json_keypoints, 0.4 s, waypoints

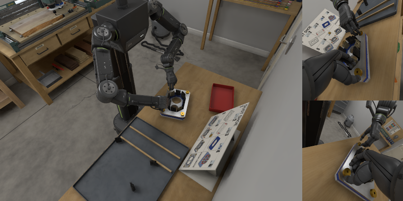R 427 -147 920, 1 -2 -100, -32 95 -2, 29, tips 13 19 105, 20 60 105, 5 60 105, -8 35 48, -18 35 44. L 361 33 920, 0 1 -100, -80 60 0, 29, tips 13 -18 105, 20 -60 105, 6 -59 104, -8 -35 48, -18 -34 44. Base. Camera 823 -736 1873, -41 48 -78, 80 59 -5
{"right": {"points": [426.7, -145.2, 1039.9, 435.2, -170.3, 920.4, 419.4, -123.9, 919.6], "thumb": [13.5, 18.5, 104.6], "index": [20.0, 60.5, 105.4], "middle": [4.9, 59.8, 105.3], "ring": [-8.1, 35.3, 48.3], "little": [-18.5, 34.6, 43.9]}, "left": {"points": [360.3, 32.0, 1039.5, 341.4, 47.7, 919.6, 380.3, 18.5, 919.5], "thumb": [13.3, -18.3, 104.5], "index": [20.2, -60.1, 105.2], "middle": [5.8, -58.9, 104.5], "ring": [-8.5, -35.2, 48.0], "little": [-18.5, -34.5, 43.8]}, "base": [0.0, 0.0, 0.000]}

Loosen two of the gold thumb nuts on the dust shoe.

{"right": {"points": [425.4, -144.8, 1046.5, 410.7, -166.8, 926.7, 439.2, -124.0, 926.4], "thumb": [12.5, 17.3, 104.6], "index": [20.0, 61.7, 105.4], "middle": [4.9, 61.3, 105.3], "ring": [-8.1, 34.3, 53.3], "little": [-18.5, 34.0, 48.1]}, "left": {"points": [359.4, 33.4, 1045.8, 359.9, 59.4, 925.9, 360.7, 8.3, 925.7], "thumb": [12.3, -17.3, 104.5], "index": [20.2, -61.2, 105.1], "middle": [5.7, -60.9, 105.5], "ring": [-8.4, -34.7, 55.0], "little": [-17.5, -33.1, 47.9]}, "base": [-0.1, -0.1, 0.000]}
